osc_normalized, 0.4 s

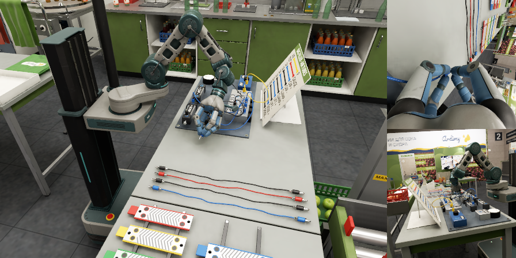R 455 -144 915, -26 -72 -64, -82 -19 54, 9, tips 0 -16 156, 12 0 154, 0 12 154, -21 0 158. Base. Camera 572 -1043 1584, -14 80 -59, 99 17 -1

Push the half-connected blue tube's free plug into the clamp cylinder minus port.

[-0.004, 0.000, -0.169, 0.000, 0.000, 0.000, 1.00, 0.000, 0.000, 0.000, 0.000, 0.000, 0.000, 0.000, 0.000, 0.000, 0.000, 0.000, 0.000, 0.000, 0.000, 0.000]
